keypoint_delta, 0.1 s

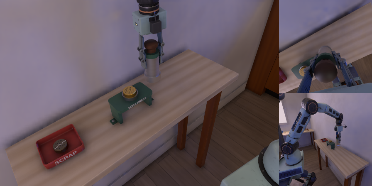R 10 452 675, 0 100 0, 90 0 43, 52. Base. Camera 597, -5 67 74, 100 8 0

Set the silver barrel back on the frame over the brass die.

R481462473511500501490500500 B500500500
